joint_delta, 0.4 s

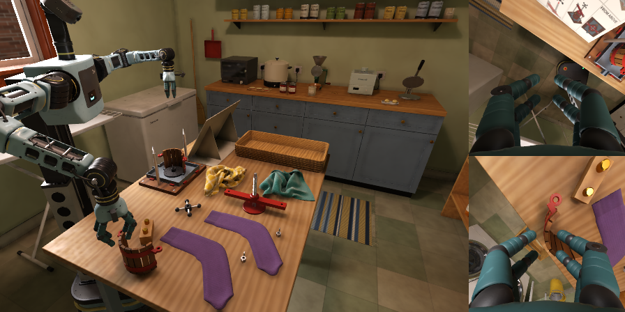R joints 70 106 -101 102 89 -60 -30, 283 -555 143, 0 0 -100, 90 44 0, 30, tips 19 -23 131, 19 23 131, -19 23 131, -19 -23 131. L joints 95 82 -87 114 -86 96 -60, 407 366 329, 0 0 -100, -4 -100 0, 20, tips 18 18 131, 19 -18 131, -19 -18 131, -19 18 131. Torso joints 859. Base. Camera 543 -1192 725, 13 87 -47, 99 -15 0

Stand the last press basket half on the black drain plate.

R472454455463496580511499i500500500m500500500r500500500 L500500500500500500500501t500500501i500500500m500500501r500500500 B500500500
